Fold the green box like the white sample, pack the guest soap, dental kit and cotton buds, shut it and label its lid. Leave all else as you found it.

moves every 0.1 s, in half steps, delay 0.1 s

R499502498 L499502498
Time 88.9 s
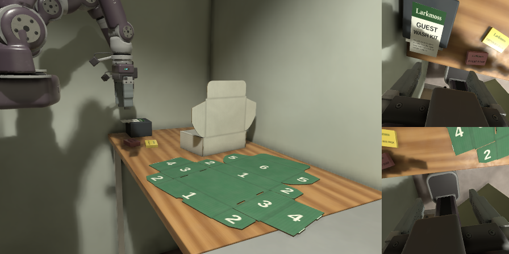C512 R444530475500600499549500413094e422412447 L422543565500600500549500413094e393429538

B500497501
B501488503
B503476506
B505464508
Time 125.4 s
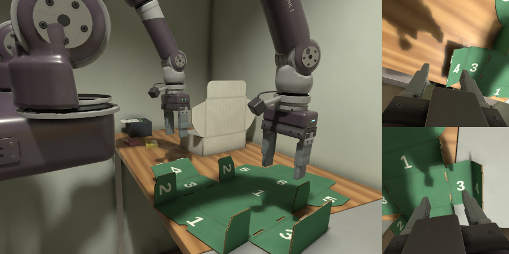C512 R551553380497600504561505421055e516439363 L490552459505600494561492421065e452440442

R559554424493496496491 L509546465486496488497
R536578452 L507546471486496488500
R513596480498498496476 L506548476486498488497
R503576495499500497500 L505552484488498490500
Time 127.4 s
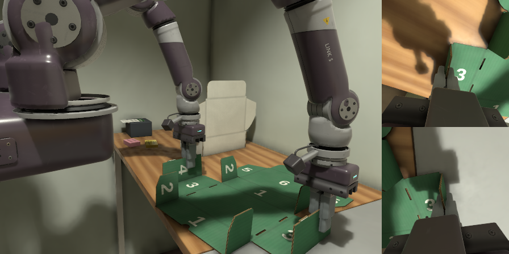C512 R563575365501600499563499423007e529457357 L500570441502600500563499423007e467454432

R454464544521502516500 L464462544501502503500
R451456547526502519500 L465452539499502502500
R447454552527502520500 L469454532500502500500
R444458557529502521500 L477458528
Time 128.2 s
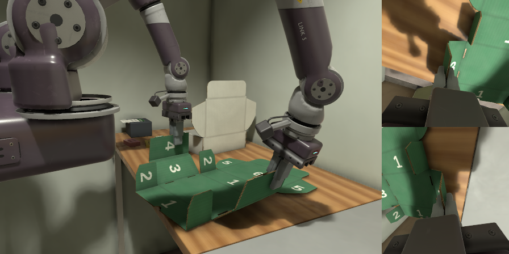C512 R543560386477592531556539427007e523447358 L489555455500600501560500420007e455440439

R473502527506500506500 L475502531482500488500
R501520491487500491500 L465522542469498478500
R514534475476500482500 L462540547463498473500
R515540477474500481518 L467544543464498474517
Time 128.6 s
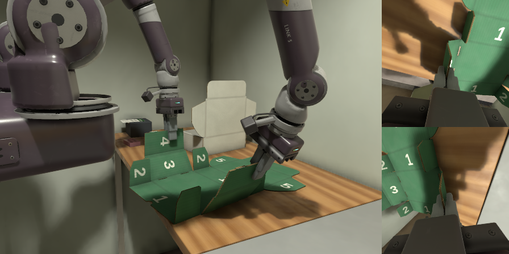C512 R537560391474590535553544428007e521446361 L484555461508599489559486420007e450440447

R511530483483500486500 L481530526478498483500
R508512488493500493516 L491512513493498493519
R505494489 L492494505
R505480489499500497510 L491480506502500501510
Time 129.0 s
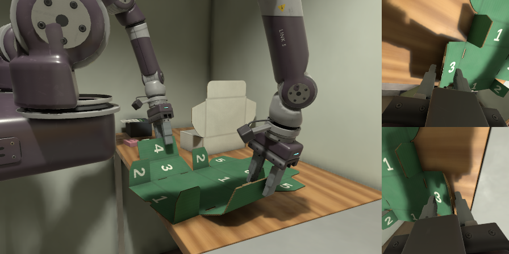C512 R540565388482596523557529423040e521447363 L480561468521594473556466425041e444447459

R509452487491500492500 L490452512510500507500
R510432485484500487500 L487432516516500513500
R505450489487500491500 L492448509512500510500
R501482496
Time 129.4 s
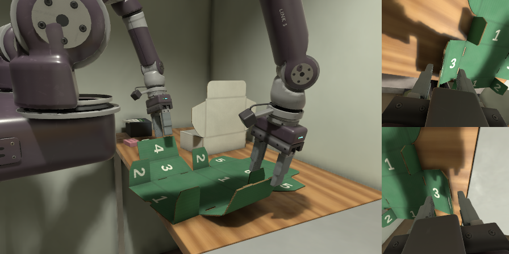C512 R541555386487598518558522422050e516439362 L478552470517596478557473423051e441439456

L500500500
hold
R499502502501496498507 L502502494503506499507
R500502514500474493500 L515502467509530497500
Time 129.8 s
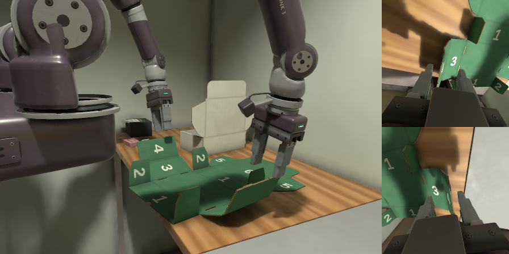C512 R542553385488598515558519421050e514437362 L478549471515597480558476422051e441437454

R503502533500450488507 L530504439515558495513
R504502541500440488500 L537506424518572495500
R503502543499438487506 L539504422518574495508
R502502542499438487500 L539504422517574497500
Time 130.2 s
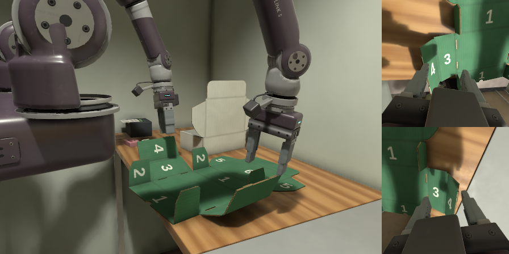C512 R542553391490599513580515442064e513438367 L483550460511598485526483405066e446436446

R502500542500438488507 L539504422514574497508
R503500543499438490500 L539504422513574499500
R502502542497438491506 L539504422512574500507
R503502540497438491500 L539506422511574502500
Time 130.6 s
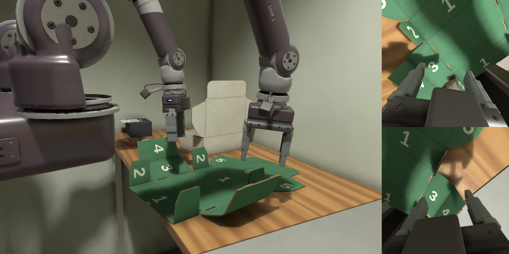C512 R543553400494599508599507485077e512440373 L492550444506599492472494404082e452436434

R503502540497436491507 L538510427511572502506
R503502543497438491500 L534526434509564504500
R502508542497440493504 L526548445507552504500
R502524537496448495500 L515572469502530501500
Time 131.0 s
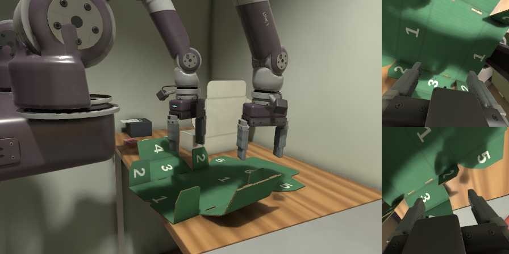C512 R544553409498600503595501531090e510443380 L500553428501600499428500431094e459440422

R502544530496458495500 L504588491
R499560516499476497500 L498594499
R499568504 L497590501
R498570499500500500500 L497568501
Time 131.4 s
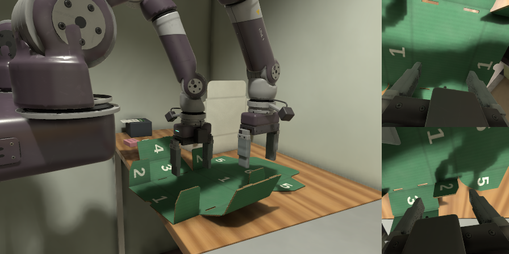C512 R545562416500600500581500559094e511451386 L502570424500600500419500442094e468453420

R498566499 L496546502501498498500
R498542499 L494536501
L492534497
L491532496
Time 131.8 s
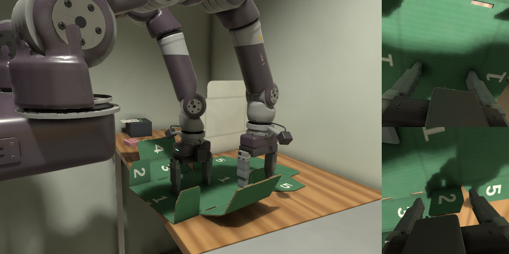C512 R545574415499600500581501559094e514460388 L503580424500600500419501442094e471461421

hold
hold
R500502500
R498502499
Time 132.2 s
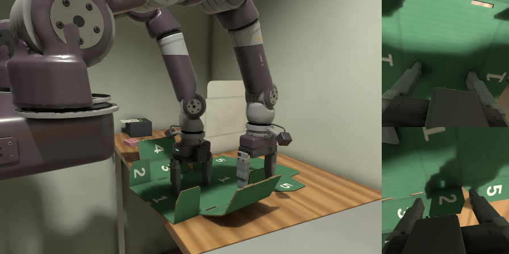C512 R544574415500600500581500559094e514460388 L503580424501600500419501442094e471462421

R493502493
R487500487
R484492485
R481482485
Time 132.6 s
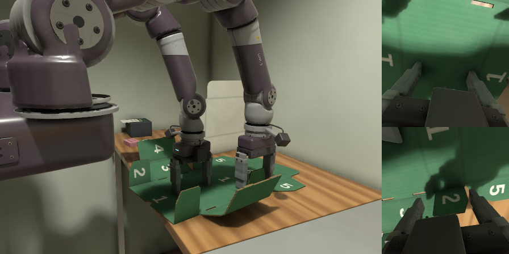C512 R543574414500600500581500559094e514459388 L503580424501600500419501442094e471462421

R473474480
R466470475
R459474468
R452482464
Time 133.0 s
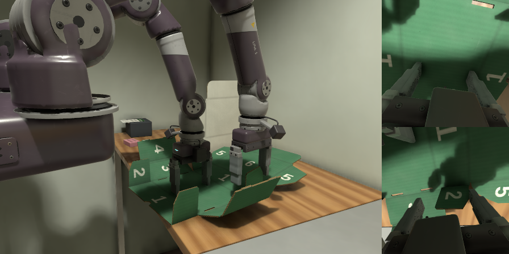C512 R539568411501600501581498559094e510452385 L502580423500600500418500443094e471462420

R511508509500500500500 L502502501500500500500
hold
L505504503
hold
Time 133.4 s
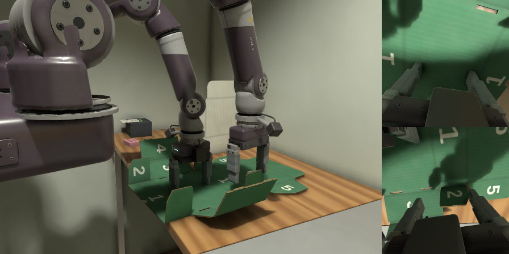C512 R538568410502600502581498559094e510450385 L502580423500600500417500444094e471461420

hold
R498502499
L501502498498500499500
R511502502499506502500 L513492480484500492500
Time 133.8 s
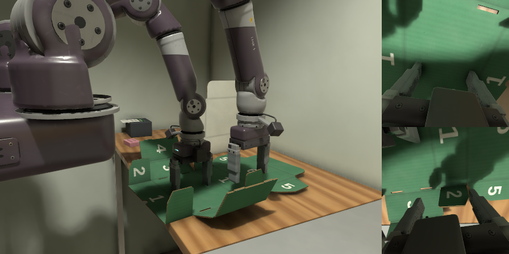C512 R538567410502600501581498559094e510450385 L502580423500600500418500443094e471461420

R523500508498512503500 L531480460467502481500
R525514509499510502500 L545480446455506471500
R520530506499506502500 L554490440451506466500
R511528502500504500500 L540502457463504473500
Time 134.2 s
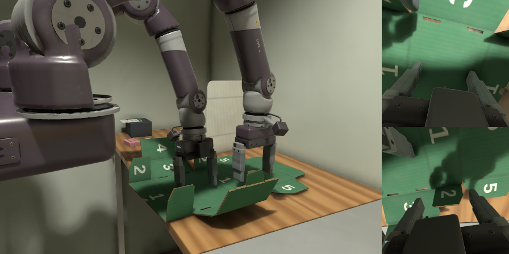C512 R542568412500600500584500554094e512453385 L508577416511597480416499445094e468461423

L519514481
L503522495
L497522498
L494522498
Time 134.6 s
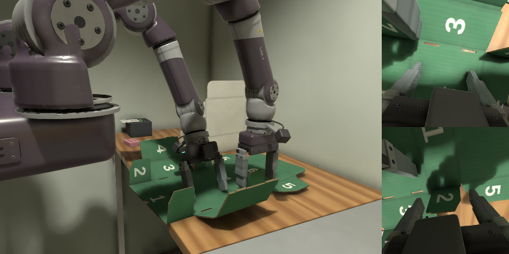C512 R543571412500600500585500553094e513456386 L514578411522591465415500447094e467467425

hold
hold
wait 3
R501502503
R502502504
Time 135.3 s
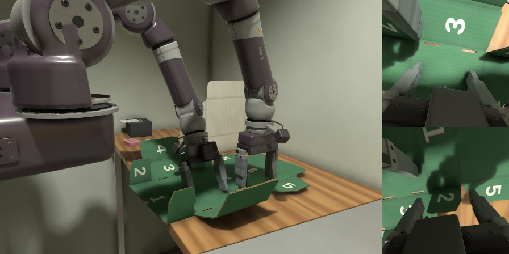C512 R543571412500600500585500553094e513456386 L514578411523590464415501447094e466467425

hold
hold
hold
R488498490 L494526498
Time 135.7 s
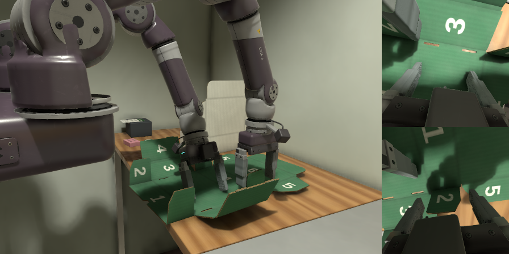C512 R543571412500600500585500553094e513457386 L514578411523590464415501447094e466467425

R477496480500498500500 L494530498
R476492482
R480490487
R482488488
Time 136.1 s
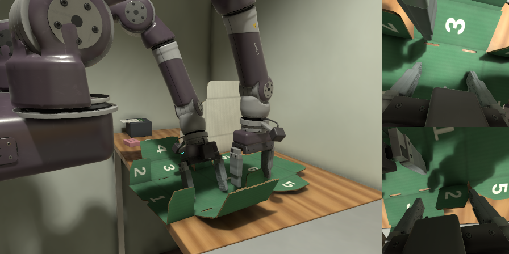C512 R539569409501600501585499553094e512453385 L514578411523590464415501447094e466467426

R480486487
R475486484
R470488480
R461490475
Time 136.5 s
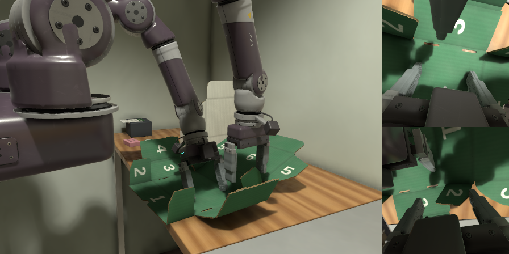C512 R535565407501600501585498553094e509448383 L514578411523590464415501447094e466467426

R453494469
R449502469
R449508472
R454516475
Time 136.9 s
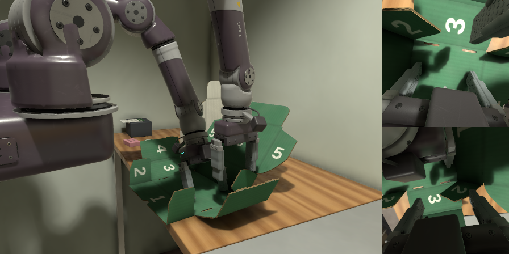C512 R527562401503600502585497553094e505442381 L514578411523590464415501447094e466467426

R461522479
R465526480
R469522482
R470490480495500508500
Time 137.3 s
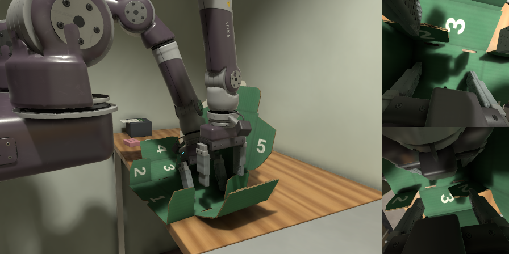C512 R519564397502600502585497553094e502441381 L514578411523590464415501447094e467468426

R463454476493500510500
R440456461492500512500
R419488445491500513500
R422522444491500513500
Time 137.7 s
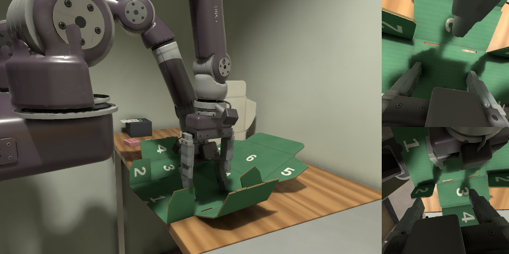C512 R508557390496600498585504553094e497434377 L514578411523590464415501447094e466468426

R439546458492500512500
R465570477
R488582492
R500556500
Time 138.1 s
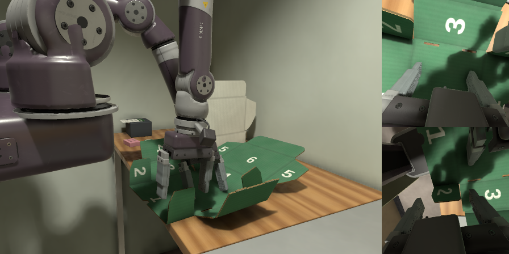C512 R497568382490599494584512552094e497440380 L514578411523590464415501447094e466467426

hold
R502504501
hold
hold
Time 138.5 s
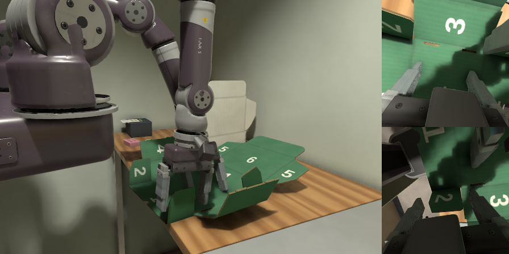C512 R497573382490599494584512553094e498446381 L514578411523590464415501447094e466467426

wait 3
R503502502
hold
hold
R501504503
hold
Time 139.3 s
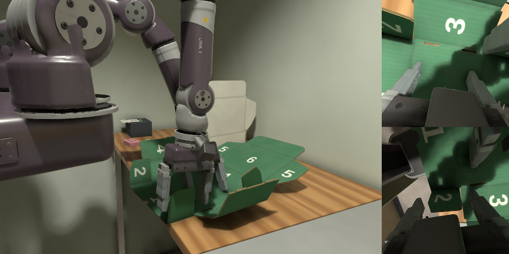C512 R497573382490599494584512553094e498446381 L514578411523590464415501447094e466467426

R507504504
R518508509499498502500
R525504514498498503500
R523496515497500505500
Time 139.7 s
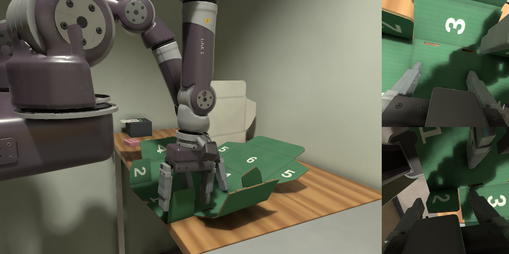C512 R498573383490599493584512553094e500447382 L514578411523590464415501447094e466467426

R522490514496500507500
R525490516495500508500
R528488519496500507497
R532484521498500503500
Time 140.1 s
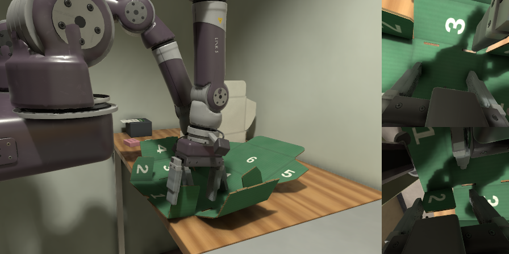C512 R502571385483598489583520553094e503446383 L514578411523590464415501447094e467467426

R535480523501500498484
R537480524505500492500
R537486527509502487484
R536494528510500485500
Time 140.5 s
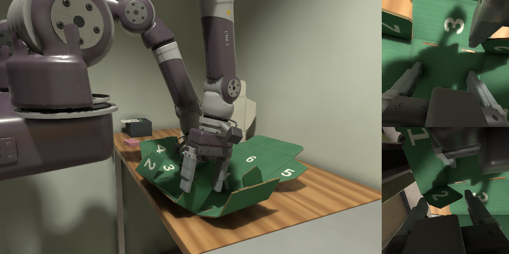C512 R508566389482598488582522553077e504443382 L514578411523590464416501446094e467467426

R533504526510500485490
R528510523509500487500
R525516521507500490496
R522522517504500493500
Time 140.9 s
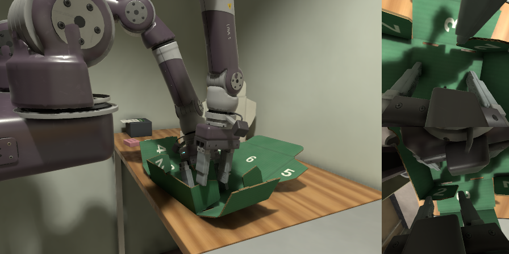C512 R514564393490599494584511553052e503441381 L514578411523590464416501446094e467467426

R517520511503500495500
R508516505
hold
hold
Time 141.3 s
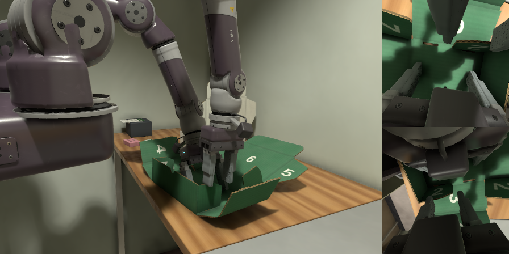C512 R517565396492600495584509554049e504443382 L514578411523590464416501446094e467467426

L491506496
L488480500502502504489
L482444510512500508500
L476418522522498514489
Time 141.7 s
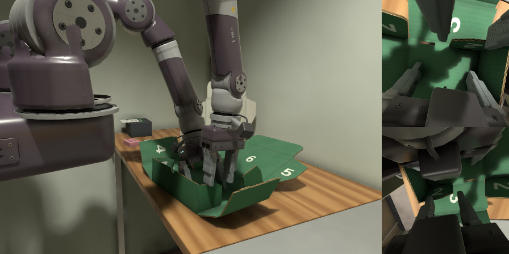C512 R517565396492600495584510554048e504443382 L513577411522591465415500447083e466465425

Re508502510 L468414524526498519500e492442487
L461420523527498520491
L440444508527498520500
L417474491522500521492
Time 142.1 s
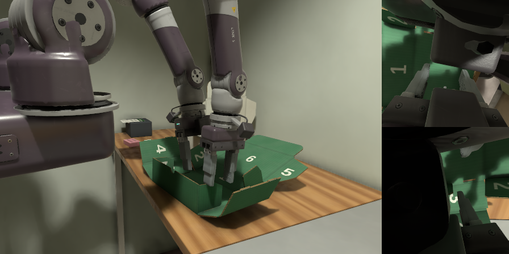C512 R517565396492600495584509554049e505443383 L506559416512598481416499445063e460447421

L413502484517500521500
L421526482516500520494
L452554486
L482576491504500505494
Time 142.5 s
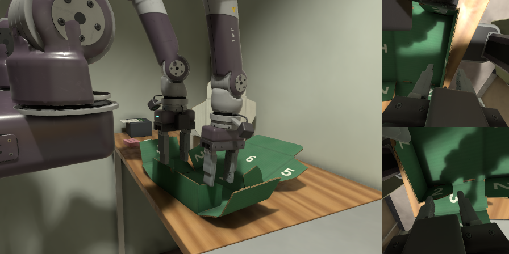C512 R517565396492600495584509554048e505443383 L489558413498600495417496444049e457441415

L501586496
L504586498500500500474
L506568499500500500500
L503548502500500500484
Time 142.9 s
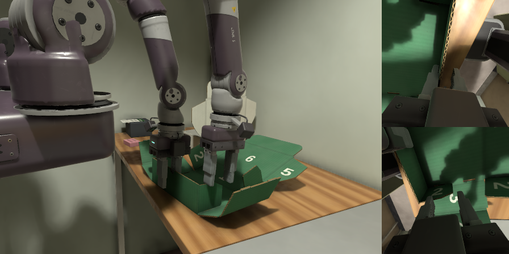C512 R517565396492600495584509554048e505442383 L488575412496600497417495444016e464454413

L506526502
L500524500
hold
R501508503502502497505 L498526499
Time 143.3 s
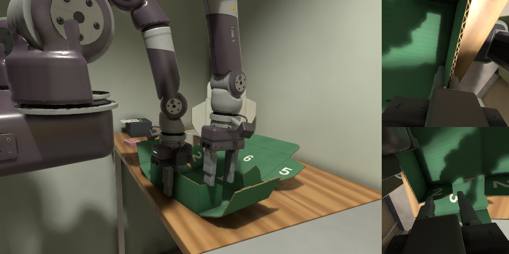C512 R517565396493600495584508554048e505443383 L489579412497600498418496443007e466458413

R512476508
R525444516501500498517
R555450536502498497500
R582482554502498497515e504498498 Le527514503
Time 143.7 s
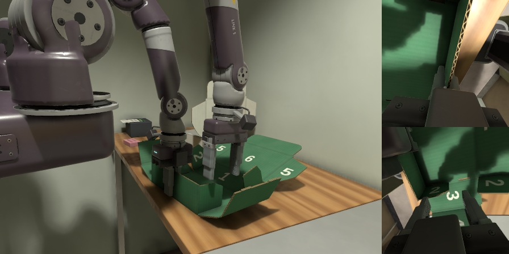C512 R520560398494600496584507553069e503439381 L489579412497600498418497443007e466457413

R597504561502498497500
R592516557
R562544540501498498500
R534568522
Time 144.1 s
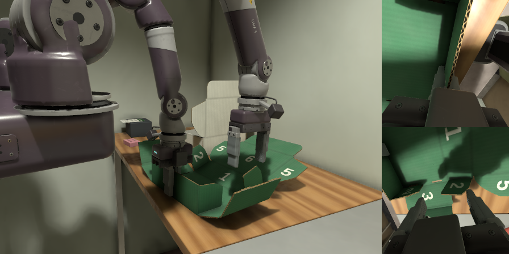C512 R538558409496600497584505555084e509445383 L489579412498600498417497444007e468457413

R513554509
R503524502502500497503
hold
hold
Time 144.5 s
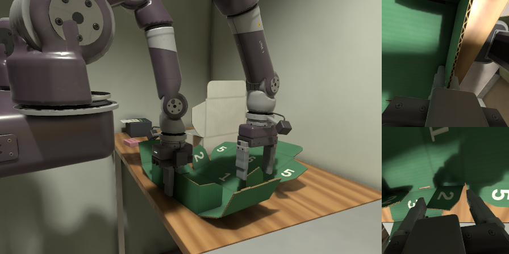C512 R542567412497600497583504555086e512454386 L489579412498600498417497444007e468457413

hold
hold
hold
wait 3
R489508491 L493524500
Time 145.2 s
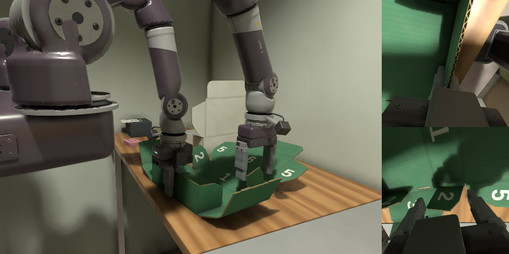C512 R542567412498600498583503555087e512454386 L489579412498600498417497444007e468457413

R480512482500498500500 L493522500
R478506483
R478494486500500500494
R470486480499500502500
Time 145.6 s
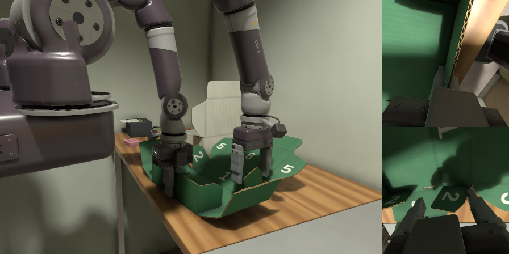C512 R539568409498600498583502556083e511452385 L489579412497600498417497444007e468457413

R464484474499500502489
R461490475
R460500477
R461506479
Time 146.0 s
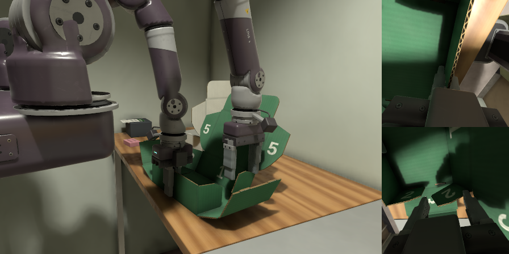C512 R532564404499600499583502556070e508446383 L489579412497600498417497445007e468457413

R461512479
R464514479
R469516482
R479520489500500500500
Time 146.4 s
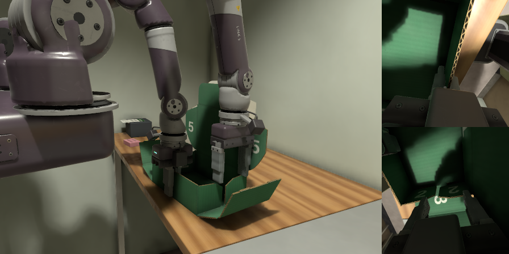C512 R525564400499600499583501556071e505443382 L489579412497600498417497445007e468457413

R485524490500498500500
R488522492499498502500
hold
hold
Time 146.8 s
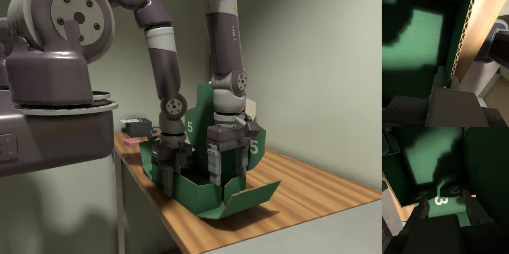C512 R524565400503600502583496556071e504443382 L489579412497600498417497445007e468457413

L494514494498500503519
L492500490499500504527
L494462494498500503500
L499424502
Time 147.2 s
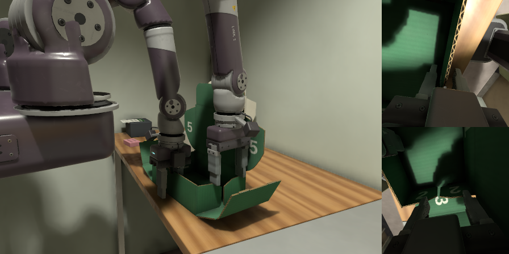C512 R523565400502600502583497556070e504443381 L488578411496600498416496445034e468457412

L497398505499500502500
L493394510499498502500
L486406532499484502500
R492520495 L476428556500466500497
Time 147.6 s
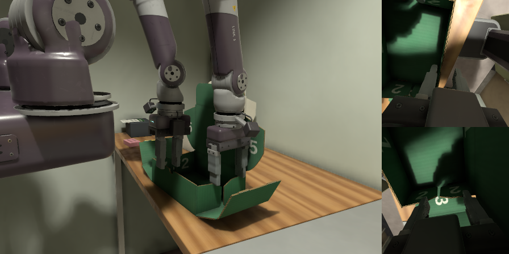C512 R523565400502600502583497556070e504443381 L487557413496600497418495444034e460441413

L466460581500446500500
L458488597498434499500
L456500605497428501500
L456502605497426501500
